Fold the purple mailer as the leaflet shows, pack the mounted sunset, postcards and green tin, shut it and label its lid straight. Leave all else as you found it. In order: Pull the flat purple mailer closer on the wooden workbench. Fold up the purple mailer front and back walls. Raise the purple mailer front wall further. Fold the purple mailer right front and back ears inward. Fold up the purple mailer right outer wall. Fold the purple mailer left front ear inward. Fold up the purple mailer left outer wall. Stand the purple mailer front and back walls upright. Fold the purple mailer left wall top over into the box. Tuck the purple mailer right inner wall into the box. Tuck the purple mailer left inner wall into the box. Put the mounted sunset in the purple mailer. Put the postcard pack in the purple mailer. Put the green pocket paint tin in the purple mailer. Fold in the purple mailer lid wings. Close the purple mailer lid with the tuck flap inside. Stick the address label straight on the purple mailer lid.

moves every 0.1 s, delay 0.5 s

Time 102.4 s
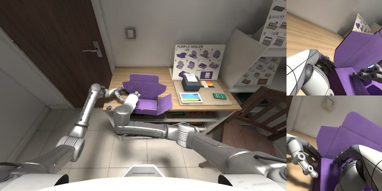C550 R482644357495592538541467585096t509495634i525605637m508608635r488604631e556628294 L475649373584536461464484408066t512489634i525407635m507406636r489406631e416632282 E500550

R502505500492501506500t500507501 L501499497499499500500
R502507499489501507500t500507501e501502498
R502507499488501507500t500507501 L501499497500499500500
R502507500487500507500t500506501 L501499497500499500500
R502507500486498508500t500507501i499498500 L502499497500498500500
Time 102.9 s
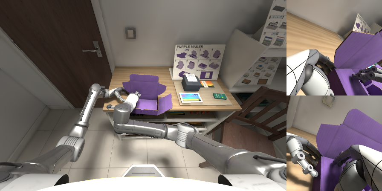C550 R482644357495593536542469585095t509494634i525603636m507607635r488602631e555628294 L475649373584537461464484408065t512489634i525409635m507408635r489408632e416632281 E500550

R501507500485497508500t500508501i499496501m500498500 Lr500503499
R500507500486495507500t500509501r500499500 L502499497500499500500i501500500
R499506500486494507500t500510501i500494501m500498500e506495507 L502499497500499500500i500499500
R499506500486493507500t500510501m500498500e511490514 L502499497500498500500i500499500m500503500r500502500
